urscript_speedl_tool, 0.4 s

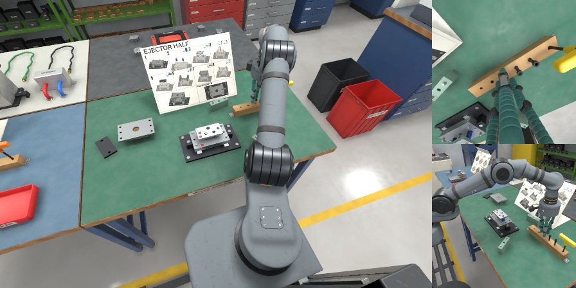R 197 678 740, 0 100 1, 88 0 47, 27. Base. Camera 748, 0 82 57, 100 0 0

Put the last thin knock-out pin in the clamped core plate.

speedl(in_tool([0.000, 0.000, 0.000, 0.00, 0.00, 0.00]), a=5)
rq_move(242)
set_base([0.000, 0.000, 0.000])
